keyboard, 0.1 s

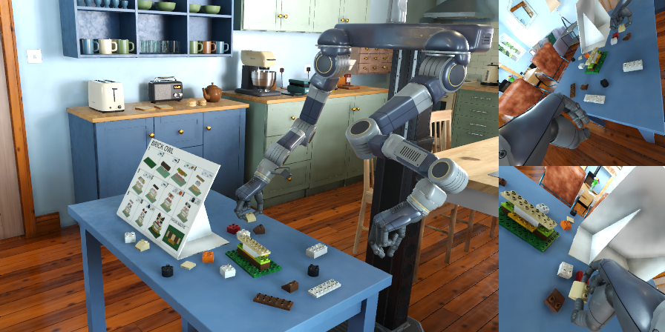R 16 598 1418, 0 100 0, -87 0 -49, 15, tips 17 25 107, 20 66 109, 7 44 66, -10 41 59, -21 40 54. L 353 507 1020, 0 100 0, 99 0 -10, 5, tips 15 -37 125, 24 -57 125, 6 -57 125, -10 -40 66, -22 -39 60. Base. Camera 641, 1 28 96, 100 -3 0

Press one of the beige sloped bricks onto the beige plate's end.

R> d3 r7 s18 x15 middle 0 0 -2 little -1 1 -2
